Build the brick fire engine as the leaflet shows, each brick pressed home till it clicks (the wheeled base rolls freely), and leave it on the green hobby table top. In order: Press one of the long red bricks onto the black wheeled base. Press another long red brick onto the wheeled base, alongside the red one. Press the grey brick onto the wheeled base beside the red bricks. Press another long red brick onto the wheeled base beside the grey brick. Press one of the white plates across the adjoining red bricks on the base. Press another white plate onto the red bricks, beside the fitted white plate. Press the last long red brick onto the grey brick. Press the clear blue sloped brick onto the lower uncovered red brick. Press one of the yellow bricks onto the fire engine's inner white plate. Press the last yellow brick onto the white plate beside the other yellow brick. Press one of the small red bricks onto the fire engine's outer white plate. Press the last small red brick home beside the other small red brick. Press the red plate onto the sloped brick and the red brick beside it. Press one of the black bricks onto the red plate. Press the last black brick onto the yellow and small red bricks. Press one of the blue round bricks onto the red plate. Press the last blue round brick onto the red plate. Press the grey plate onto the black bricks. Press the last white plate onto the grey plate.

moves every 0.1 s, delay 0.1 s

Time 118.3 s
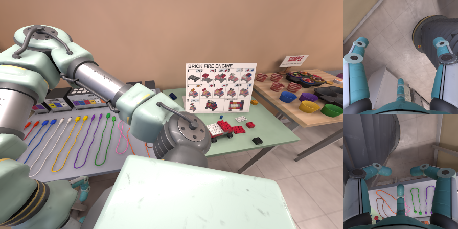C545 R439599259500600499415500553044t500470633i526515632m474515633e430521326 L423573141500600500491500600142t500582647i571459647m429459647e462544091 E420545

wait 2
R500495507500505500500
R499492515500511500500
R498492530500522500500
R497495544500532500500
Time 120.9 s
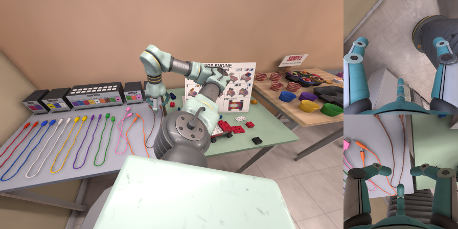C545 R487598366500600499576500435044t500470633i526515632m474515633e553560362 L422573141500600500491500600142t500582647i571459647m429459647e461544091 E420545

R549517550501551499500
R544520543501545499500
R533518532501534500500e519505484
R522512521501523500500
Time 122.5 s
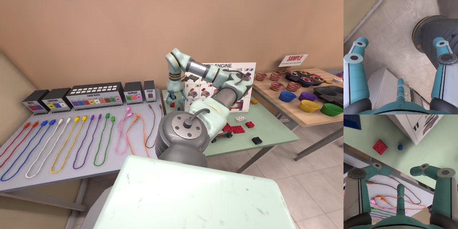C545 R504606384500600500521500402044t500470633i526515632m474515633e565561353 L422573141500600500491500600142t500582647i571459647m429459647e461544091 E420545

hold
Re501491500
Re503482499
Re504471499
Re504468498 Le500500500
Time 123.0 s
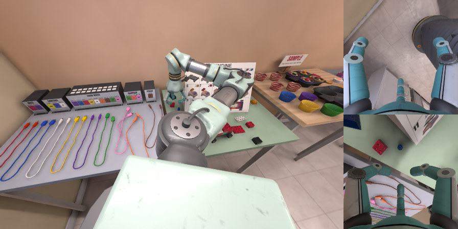C545 R504606384500600500521500402044t500470633i526515632m474515633e566557353 L422573141500600500491500600142t500582647i571459647m429459647e461544091 E420545

Re502465498
Re502465497
Re499465498
Re497464498
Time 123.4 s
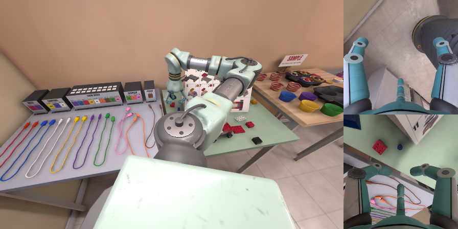C545 R504606384500600500521500402044t500470633i526515632m474515633e567545352 L422573141500600500491500600142t500582647i571459647m429459647e460544091 E420545

Re495463498
Re493462498
Re492462497
Re490462497
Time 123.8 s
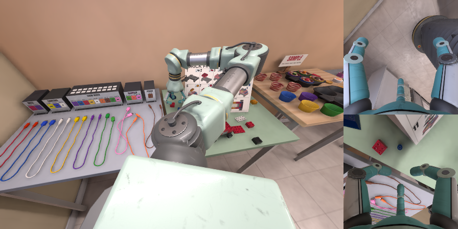C545 R504606384500600500521500402044t500470633i526515632m474515633e564532352 L422573141500600500491500600142t500582647i571459647m429459647e461544091 E420545

R501499499e487462497
Re487467498
hold
hold
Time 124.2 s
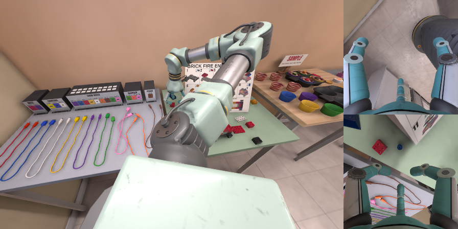C545 R504606384501600500521500402044t500470633i526515632m474515633e560521351 L422573141500600500491500600142t500582647i571459647m429459647e461544091 E420545

hold
hold
R496495503500501500500t500496503i507504507m493504507
R490492509500502500500t500490510i510506512m490506512
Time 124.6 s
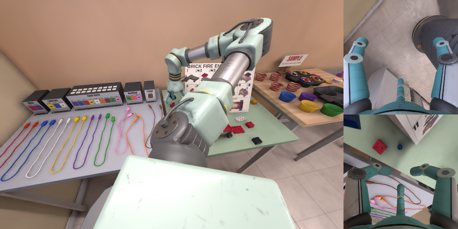C545 R504606384500600500521500402047t500469634i527516634m472516634e560521351 L422573141500600500491500600142t500582647i571459647m429459647e461544091 E420545

R479492519500503500500t500483513i515508512m485509512
R471495529500504500500i510506507
R468499539500506500500
R472502547500507501500t500497501i502501501
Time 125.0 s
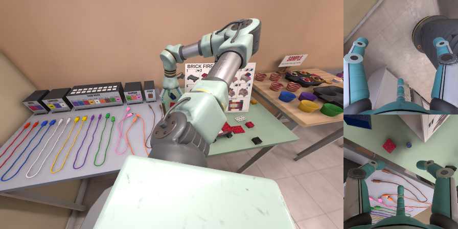C545 R496604393500600500516500401080t500453647i542524646m458524646e552522358 L422573141500600500491500600142t500582647i571459647m429459647e461544091 E420545

R483508554500507501500t500499499
R495514560500507501500t500499500
R507522563501507500500
R514528563501507500500 L501499499
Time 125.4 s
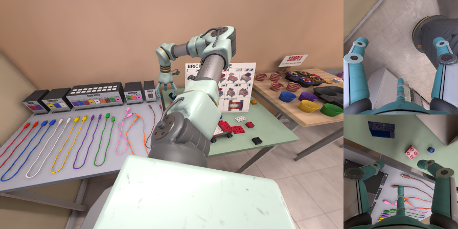C545 R492608412500600499508499400082t500451647i542524647m458524646e541529366 L422573141500600500491500600142t500582647i571459647m429459647e461544091 E420545

R516530556501506500500
R515528545501505500500
R510520528
R506512514
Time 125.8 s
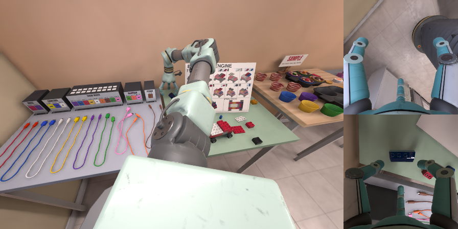C545 R496618428500600499502499400082t500451647i543524647m458524646e531539371 L422573141500600500491500600142t500582647i571459647m429459647e461544090 E420545

R503505505
hold
R501500500
hold
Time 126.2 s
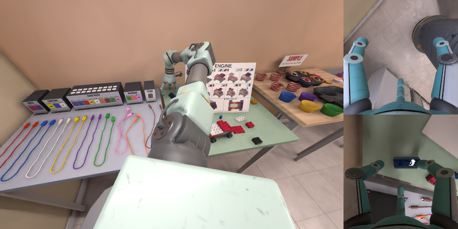C545 R497620430500600500501500400082t500451647i543524647m458524646e530540372 L422573141500600500491500600142t500582647i571459647m429459647e461544091 E420545

hold
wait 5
R499501498
R498504498
R496511497
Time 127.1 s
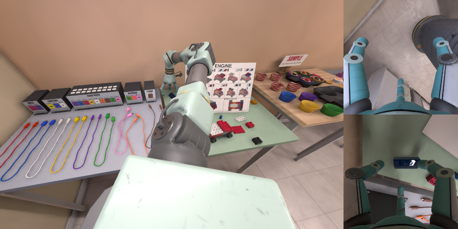C545 R497620430500600500501500400082t500451647i543524647m458524646e530540372 L422573141500600500491500600142t500582647i571459647m429459647e461544091 E420545

R496515498
R497515498
R498516499500500500500t500504500m504498500
R498516500t500505500
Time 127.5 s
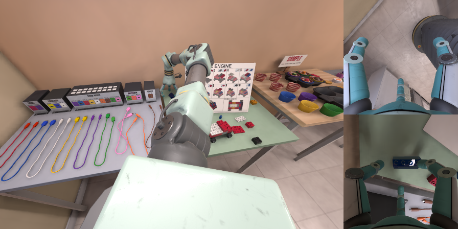C545 R496622430501600500501500400082t500451647i544522644m458524646e528542374 L422573141500600500491500600142t500582647i571459647m429459647e461544092 E420545

Rt500505498m504497499
Rt500505496m504497497
Rt500502500i489497500m503498500
Rt500501501i488497500m502499501
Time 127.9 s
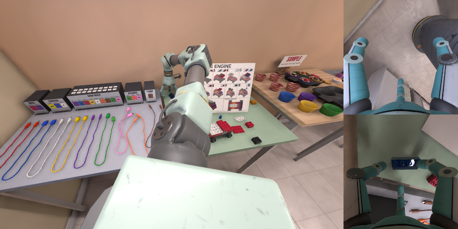C545 R496623430504600499500499400072t500458644i543522643m463521645e528542374 L422573141500600500491500600142t500582647i571459647m429459647e461544092 E420545

R497512501t500501499i492499501m501500499
R496506502i492499502
R495501502m500500498
R496496501i491499503e508499498
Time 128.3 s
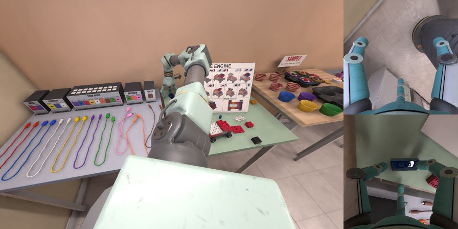C545 R496623430504600499501499400069t500459644i541521641m465520644e527542374 L422573141500600500491500600142t500582647i571459647m429459647e460544092 E420545

R497493501i490499502
R499493500i492499502
hold
Ri501500500
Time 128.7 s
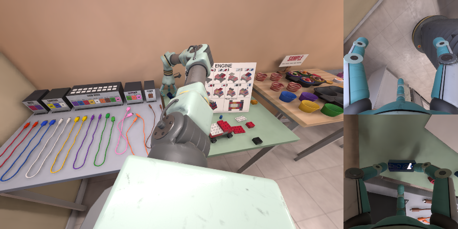C545 R495622429501600500501500400063t500459643i531520644m464521644e530541372 L422573141500600500491500600142t500582647i571459647m429459647e461544090 E420545

R501497499i504500499
Ri505500499
hold
R501499500 L501496499
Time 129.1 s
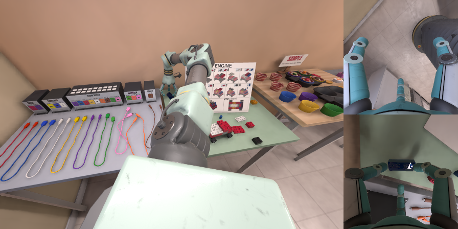C545 R495621429500600500501500400065t500459643i534520643m464521644e530541372 L422573141500600500491500600142t500582647i571459647m429459647e461544091 E420545

Re498496501 L501492499e499492500
R501499499e496492502 L501486499e500486500
Re495488502 L501483499e500481500
Re495489502 L501483499e500482500
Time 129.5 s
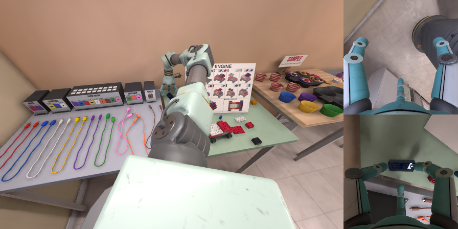C545 R495624430500600500501500400066t500459643i535520643m464521644e529542373 L422573141500600500491500600142t500582647i571459647m429459647e461543091 E420545

R500499499 L501486499e500486500
L501490499
R501498499
hold
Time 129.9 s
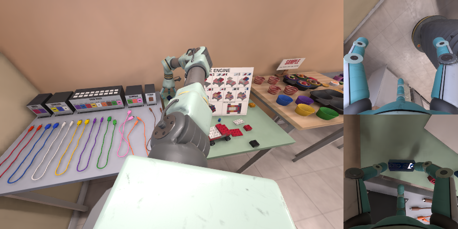C545 R495629430500600500501500400066t500459643i535520643m464521644e528544373 L422573141500600500491500600142t500582647i571459647m429459647e461544090 E420545

hold
hold
R497498494500504500500
R493495487500509500500
R485485474500520500500
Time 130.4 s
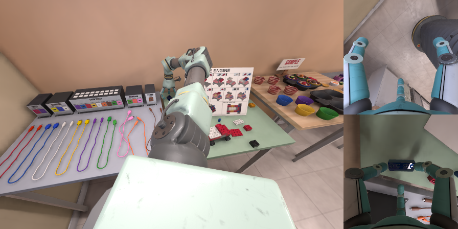C545 R495629429500600500499500400066t500459643i535520643m464521644e529544373 L422573141500600500491500600142t500582647i571459647m429459647e461544090 E420545

R480473462500530501500
R481461452500540501500
R488455447500547500500
R499458444500551501500
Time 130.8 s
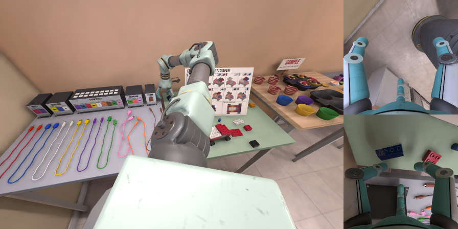C545 R490620417500600500465501406062t500459643i535520643m469518644e537535369 L422572141500600499491501600142t500582647i571459647m429459647e461544090 E420545

R510468443500552500500
R528481444499553500500m495504500e543478472
R543491447499553500500m499501500
R555497450499553501500
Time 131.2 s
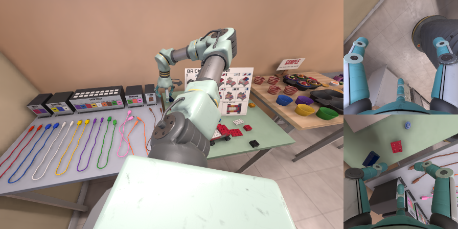C545 R494610399500600501418501443066t500459643i535520643m464521643e551526360 L422573141500600500491500600142t500582647i571459647m429459647e461544091 E420545

R561499454499553501500
R563499458499553501500e551491452
R564499461499553500500e549494449
R565499464499552500500
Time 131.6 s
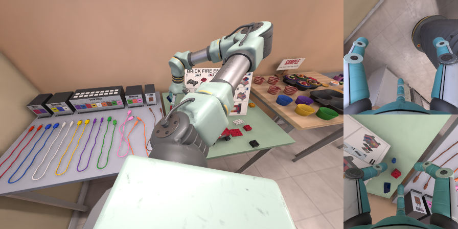C545 R513610384500600501400500501066t500459643i535520643m464520643e568522344 L422573141500600500491500600142t500582647i571459647m429459647e460544091 E420545

R563500466499550500500e538492446
R548500473498537500500e509465464
R531500483499524500500e474438487
R518499492499514499500e454431504
